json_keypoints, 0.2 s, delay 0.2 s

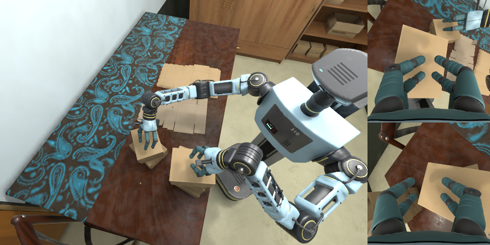R 660 -288 210, 43 43 -79, 12 -90 -42, 50, tips 19 -34 131, 19 33 131, -19 33 131, -19 -33 131. L 527 -60 356, 36 -45 -82, -38 -87 31, 16, tips 19 18 129, 19 -14 128, -19 -15 128, -19 14 128. Camera 668 71 961, -26 -43 -86, -87 49 2
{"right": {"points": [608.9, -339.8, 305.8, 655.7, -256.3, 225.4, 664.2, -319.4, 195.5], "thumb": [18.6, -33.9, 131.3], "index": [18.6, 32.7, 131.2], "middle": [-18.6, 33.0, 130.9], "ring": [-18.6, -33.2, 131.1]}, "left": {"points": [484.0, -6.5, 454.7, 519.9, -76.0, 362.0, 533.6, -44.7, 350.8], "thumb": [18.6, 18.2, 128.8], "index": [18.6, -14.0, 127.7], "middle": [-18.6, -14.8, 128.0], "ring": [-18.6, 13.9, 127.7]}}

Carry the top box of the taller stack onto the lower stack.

{"right": {"points": [610.7, -315.2, 350.6, 656.1, -222.0, 282.6, 651.4, -269.9, 242.6], "thumb": [18.6, -29.9, 131.5], "index": [18.6, 30.1, 131.2], "middle": [-18.6, 29.9, 131.0], "ring": [-18.6, -29.6, 131.2]}, "left": {"points": [390.1, 13.9, 448.4, 436.3, -42.9, 349.8, 461.4, 2.8, 349.0], "thumb": [18.6, 24.3, 131.3], "index": [18.6, -24.4, 130.8], "middle": [-18.6, -24.2, 131.1], "ring": [-18.6, 24.4, 130.8]}}
